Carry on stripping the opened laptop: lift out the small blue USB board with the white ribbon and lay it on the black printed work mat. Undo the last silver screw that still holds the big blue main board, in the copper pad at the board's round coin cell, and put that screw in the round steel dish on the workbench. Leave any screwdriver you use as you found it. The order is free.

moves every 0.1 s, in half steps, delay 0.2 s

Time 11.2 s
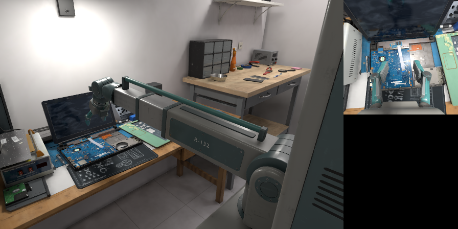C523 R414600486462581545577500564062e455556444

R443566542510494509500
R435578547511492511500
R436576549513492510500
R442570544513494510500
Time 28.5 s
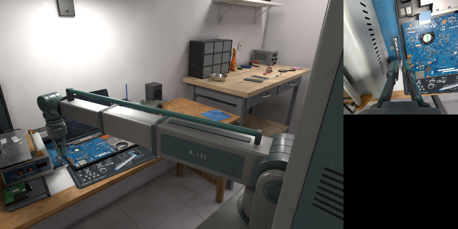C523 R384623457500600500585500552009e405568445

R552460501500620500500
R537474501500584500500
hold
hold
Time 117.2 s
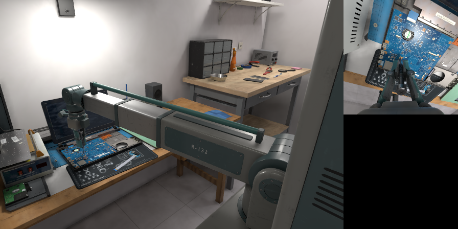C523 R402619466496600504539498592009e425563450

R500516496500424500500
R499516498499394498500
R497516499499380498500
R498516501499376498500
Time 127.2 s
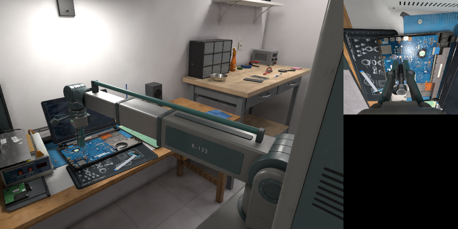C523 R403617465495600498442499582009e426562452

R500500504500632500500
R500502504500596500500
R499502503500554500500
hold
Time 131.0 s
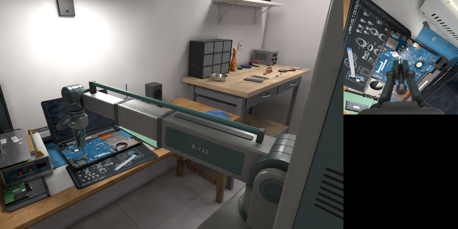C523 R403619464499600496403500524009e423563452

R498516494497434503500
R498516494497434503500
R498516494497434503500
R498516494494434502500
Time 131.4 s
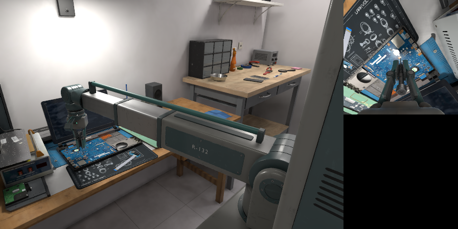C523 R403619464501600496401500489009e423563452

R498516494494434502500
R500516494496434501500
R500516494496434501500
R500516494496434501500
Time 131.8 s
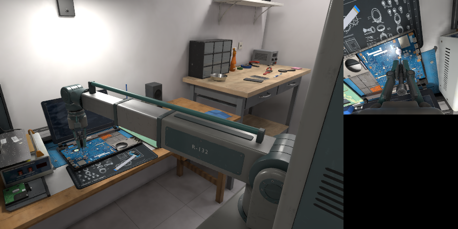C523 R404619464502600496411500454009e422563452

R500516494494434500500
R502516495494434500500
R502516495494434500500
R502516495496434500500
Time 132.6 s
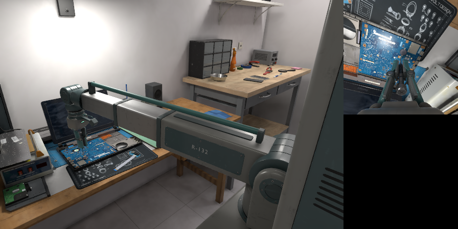C523 R404619464504600499463500407009e423563451

R505516496495434498500
R506516498495434498500
R506516498497434497500
R506516498496434495500
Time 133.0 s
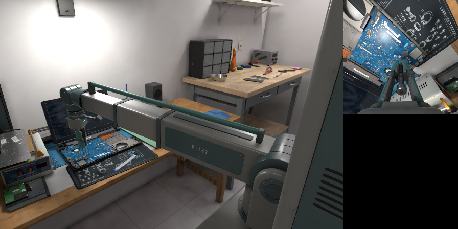C523 R405619465504600500498501400009e423563450

R504516499496434495500
R504516500496434495500
R504516500496434495500
R504516500498434494500
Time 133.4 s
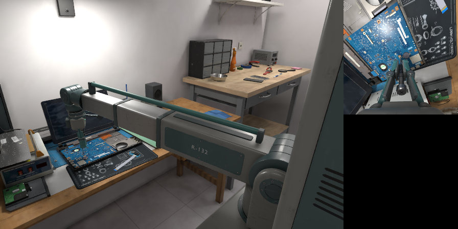C523 R405619465504600502533501406009e423563450

R504516500498434494500
R505516502498434494500
R505516502498434494500
R505516502499434496500
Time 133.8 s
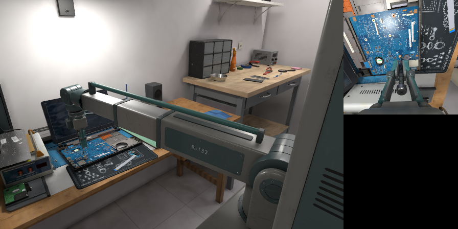C523 R405619466503600503564500423009e423563450

R505516502500434496500
R503516503500434496500
R504516505500436494500
R504516505500436494500
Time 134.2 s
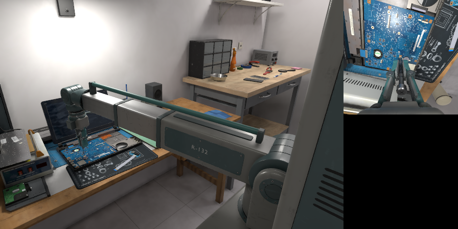C523 R405619466502600504587501451009e424563450

R502516506500436496500
R502516506502434495500
R502516506502434495500
R502516506502434495500
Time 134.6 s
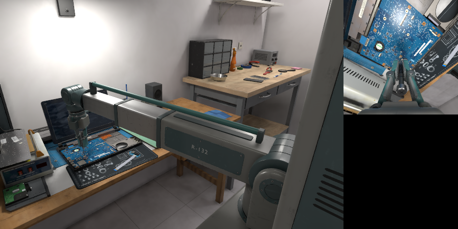C523 R404619466500600504599500484009e424563450

R500516506503434497500
R500516506503434497500
R500516506503434497500
R498516507503434497500
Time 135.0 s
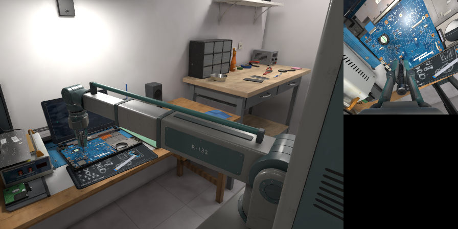C523 R404619467499600504598500520009e425563450

R498516507503436497500
R498516507504438499500
R498516507504456499500
R500516506504474499500
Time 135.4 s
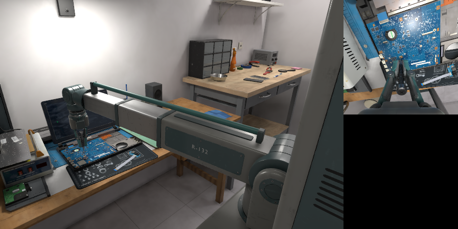C523 R403619467498600504584500554009e425563450

hold
hold
hold
hold
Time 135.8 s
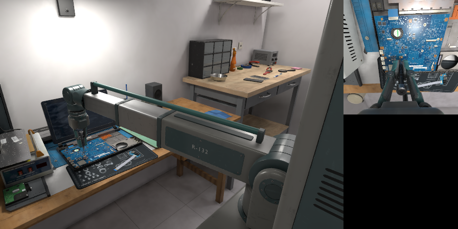C523 R403619467497600503573500569009e425563451

hold
hold
R501510502
R499504498
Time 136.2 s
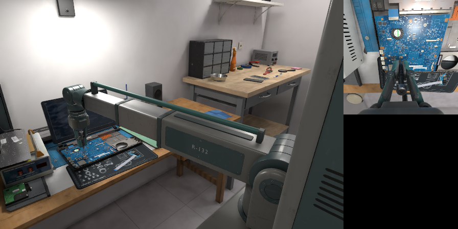C523 R403619467497600503573500569009e425563451

R499498498
R499492498504506499500
R502492499502542499500
R503492501502586499500
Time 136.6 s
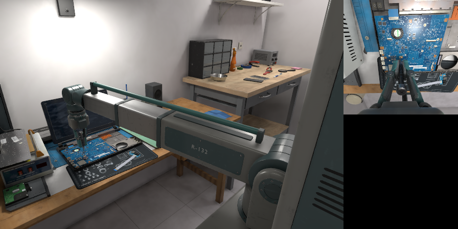C523 R403618466497600504573499569009e425563450

R503498501500620500500
R503500503500634500500
R504500500500638500500
R506500500500640500500
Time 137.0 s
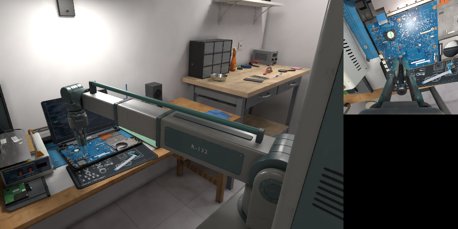C523 R403617466500600506592498539009e424562449

R506500498500640500500
R504500499500640500500
R503500497500640500500
R503500497500640500500
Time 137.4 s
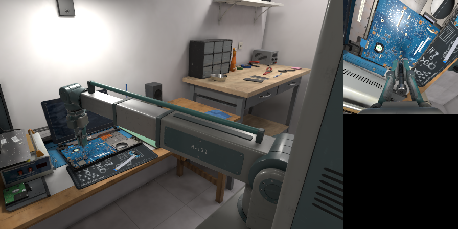C523 R404617466503600504593498463009e423562450

R502500495500640500500
R500500496500640500500
R500500496500640500500
R499500496500640500500
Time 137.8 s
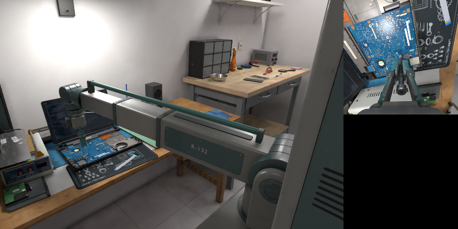C523 R405617466505600501540499408009e422562451

R499500496500640500500
R499500496500640500500
R496500495498640501500
R497500497500640500500
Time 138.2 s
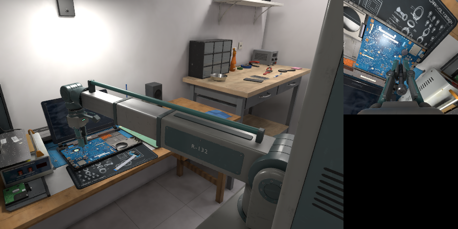C523 R405617465504600497464499407009e422562452

R495500498500640500500
R496500500500640500500
R496500500500640500500
R496500501500640500500
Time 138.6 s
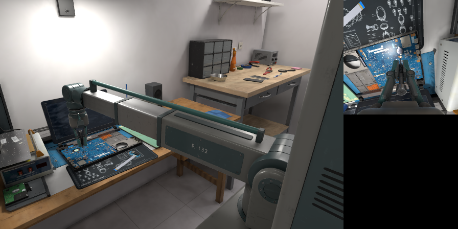C523 R404617465501600495409499460009e424562453

R496500501500640500500
R496500501500640500500
R497500503501640502500
R497500503501640502500
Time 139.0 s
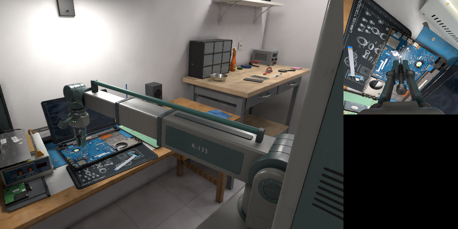C523 R403617465497600496407499536009e425562453

R498500505500640500500
R498500505500640500500
R498500505500640500500
R500500504500634500500
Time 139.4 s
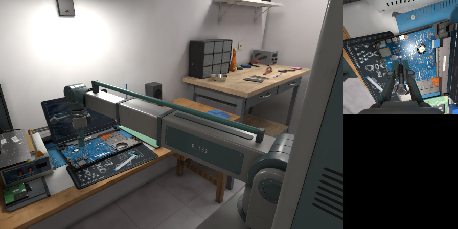C523 R403617465494600499459498591009e426562451

R501502502500598500500
R501502502
hold
R498502501500506500500
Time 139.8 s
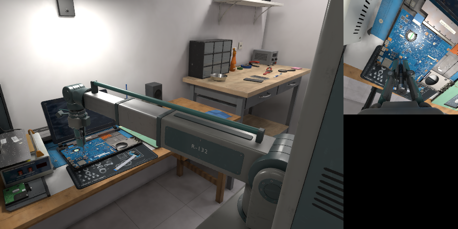C523 R403617466495600503531498595009e426562450

R500504500
hold
R500506500
hold
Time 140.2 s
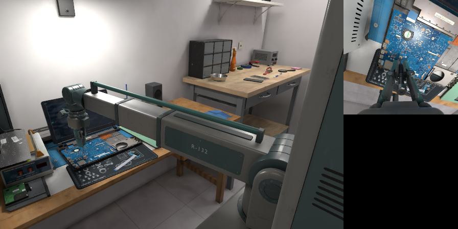C523 R402618466496600504539498592009e425562450

R500504500
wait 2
R500508500
R500514500500494500500
R499516498500462500500
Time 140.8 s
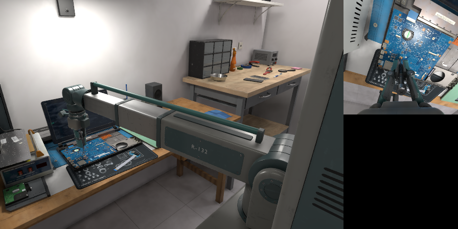C523 R403619466496600504539498592009e425563450

R499516496500424500500
R497516497499394498500
R497516499499380498500
R496516500499376498500
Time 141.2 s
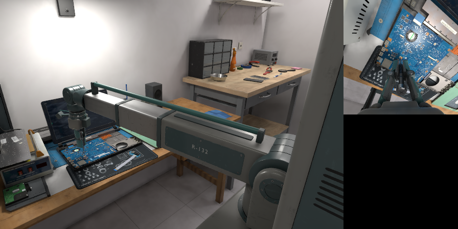C523 R403619466495600503517498599009e426563450

R496516501500374500500
R494516500500374500500
R494516500498376501500
R495512498498392501500
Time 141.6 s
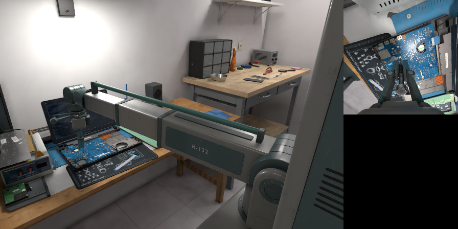C523 R402619465495600499451498587009e425563451

R497510497498412501500
R499510496498426501500
R500510496500432500500
R500510496500434500500
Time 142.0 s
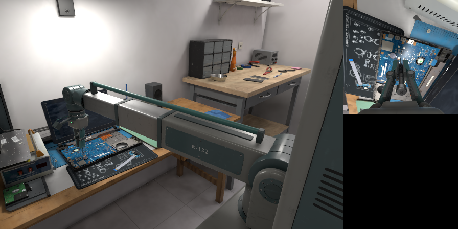C523 R402619465497600496411499545009e424563453

R500510496498436501500
R501510497498436501500
R501510497498436501500
R501510497498436501500
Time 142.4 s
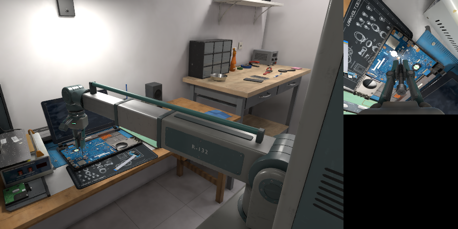C523 R402619464498600496401499510009e423563452

R503510497500436500500
R503510497499436498500
R503510497499434498500
R503510497497434499500
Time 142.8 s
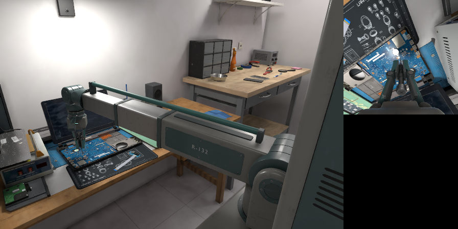C523 R402619464499600495403498475009e423563453

R503510497497436499500
R503510497497436499500
R504510499499436498500
R504510499499436498500
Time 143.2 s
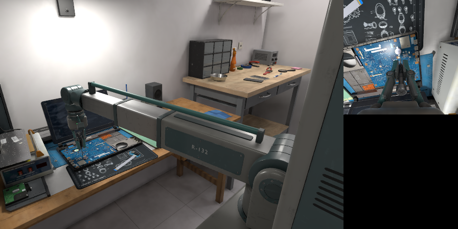C523 R403619464501600495418498443009e422563452

R504510499499436498500
R506510498499436498500
R506510498499434498500
R504510500499434498500
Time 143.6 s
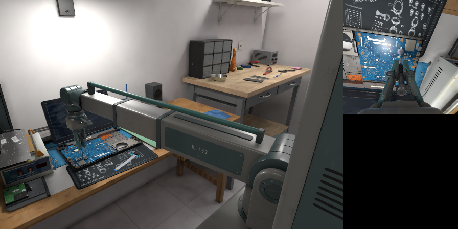C523 R403619464503600496443499418009e422563452

R504510500499436498500
R504510500499436498500
R504510500499436498500
R505510502499436498500
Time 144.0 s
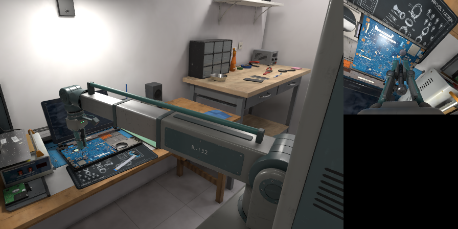C523 R404619464504600498476499403009e422563451

R505510502499436498500
R503510503499436498500
R503510503499436498500
R503510503499434498500
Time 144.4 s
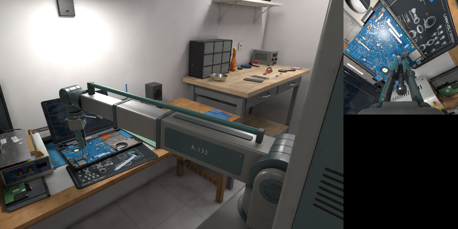C523 R404619464505600499512499401009e422563450

R503510503499434498500
R503510503499434498500
R502510506501436497500
R502510506501436497500
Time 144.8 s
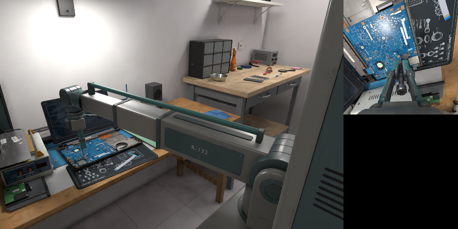C523 R405619465505600501546499411009e423563450

R502510506501436497500
R502510506499436498500
R502510506500436500500
R502510506502436499500
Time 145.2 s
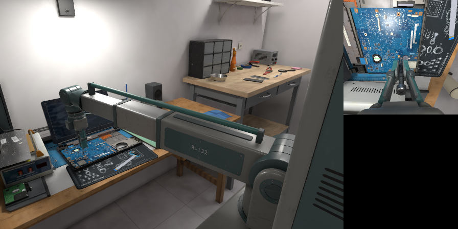C523 R405619465504600503574499433009e423563450

R500510504502436499500
R500510504502436499500
R498510505501436497500
R498510507501436497500
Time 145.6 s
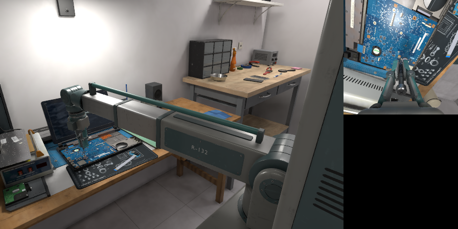C523 R405619466503600504593499463009e424563449

R498510507501436497500
R498510505502436499500
R498510505500434500500
R498510505500434500500
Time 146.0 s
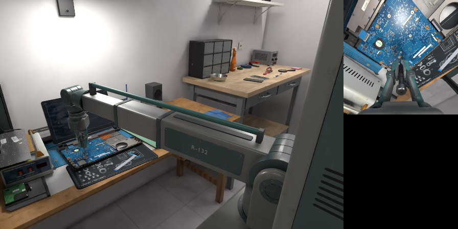C523 R405619466502600505600498498009e424563449

R498510505500436500500
R498510505502436499500
R497510503503436501500
R497510503502436499500
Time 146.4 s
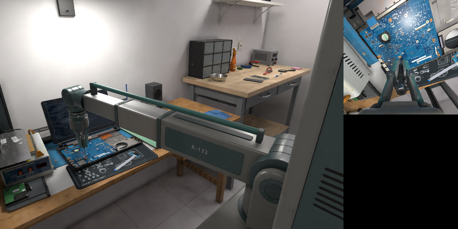C523 R404619467500600505594499534009e425563450

R495510504500440500500
R497510503500456500500
hold
hold
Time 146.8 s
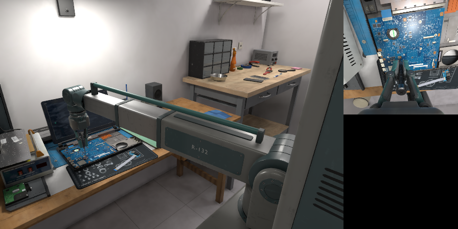C523 R404619467498600505577499564009e425563450

hold
hold
R500504500
R500498500503500501500
R501490497
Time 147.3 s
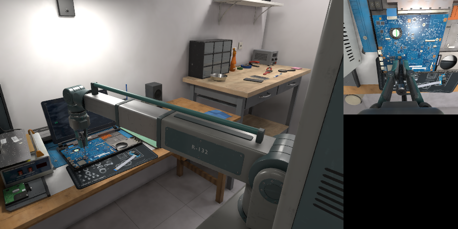C523 R404619467498600504572499569009e425563450

R502486499503506501500
R502486499500542500500
R503492501500586500500
R503496501500620500500
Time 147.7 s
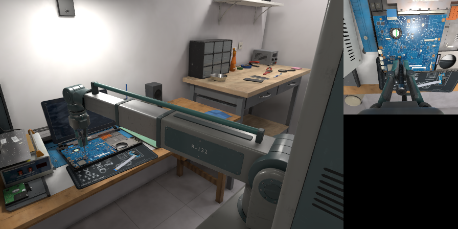C523 R404618467497600506574498568009e426562449

R504498500500634500500
R504500500500638500500
R504500500500638500500
R504500499500640500500
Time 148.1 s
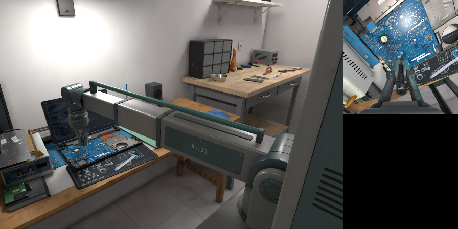C523 R405617467501600506599499511009e425562449

R501500497500640500500
R500500496500640500500
R500502494500640500500
R500500494500640500500
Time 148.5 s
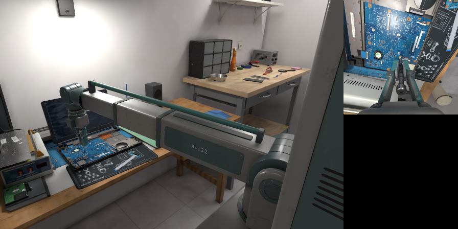C523 R405617467505600504579499438009e423562450

R498500494500640500500
R498500494498640501500
R496500495498640501500
R496500495498640501500
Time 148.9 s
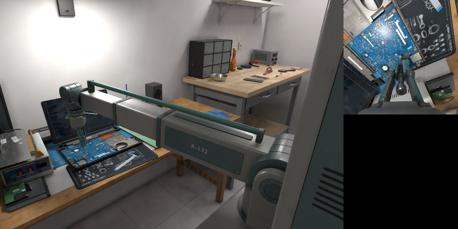C523 R405617466506600500512499401009e422562451

R496500495500640500500
R496500495500640500500
R497500497500640500500
R497500499500642500500
